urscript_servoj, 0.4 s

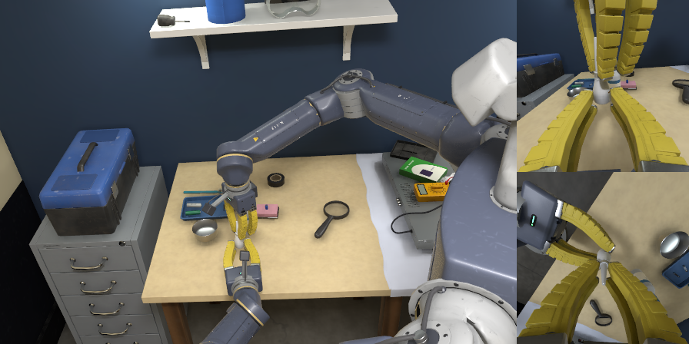R joints 85 35 -104 89 -120 87 -31, 633 -209 144, 1 0 -100, 88 -47 1, 10. L joints 57 9 -107 73 -65 -42 -26, 642 -197 95, 60 -80 0, -80 -60 0, 23. Camera 32 597 1054, 45 -68 -58, -86 -50 -8
servoj([1.4849, 0.6025, -1.8154, 1.5603, -2.0868, 1.5109, -0.5443]) # right
rq_move(232) # right
servoj([0.9894, 0.1495, -1.8740, 1.2699, -1.1338, -0.7353, -0.4481]) # left
rq_move(203) # left

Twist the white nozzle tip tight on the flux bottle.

servoj([1.4596, 0.6050, -1.7790, 1.5683, -2.1200, 1.5460, -0.2571]) # right
rq_move(255) # right
servoj([0.9887, 0.1491, -1.8722, 1.2707, -1.1299, -0.7372, -0.4530]) # left
rq_move(252) # left
